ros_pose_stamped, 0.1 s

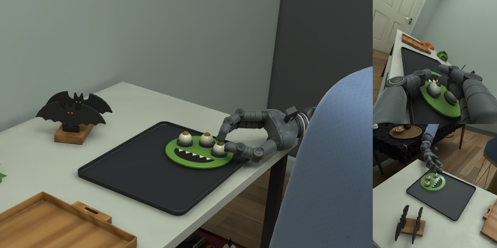R 645 -47 60, 0 100 -6, 88 2 47, 15, tips 0 -19 177, 15 17 178, -15 18 178. Camera -434 597 670, 82 -40 -42, -42 -91 6
pose: {position: {x: 0.6451, y: -0.0470, z: 0.0602}, orientation: {x: -0.374, y: -0.622, z: -0.590, w: 0.352}}
gripper: {position: 0.0147}
thumb: {thumb_x: 0.0000, thumb_y: -0.0194, thumb_z: 0.1765}
index: {index_x: 0.0152, index_y: 0.0174, index_z: 0.1779}
middle: {middle_x: -0.0152, middle_y: 0.0183, middle_z: 0.1781}

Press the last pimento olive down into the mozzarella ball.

pose: {position: {x: 0.6452, y: -0.0468, z: 0.0575}, orientation: {x: -0.374, y: -0.623, z: -0.590, w: 0.353}}
gripper: {position: 0.0145}
thumb: {thumb_x: 0.0000, thumb_y: -0.0193, thumb_z: 0.1765}
index: {index_x: 0.0152, index_y: 0.0168, index_z: 0.1782}
middle: {middle_x: -0.0152, middle_y: 0.0177, middle_z: 0.1779}
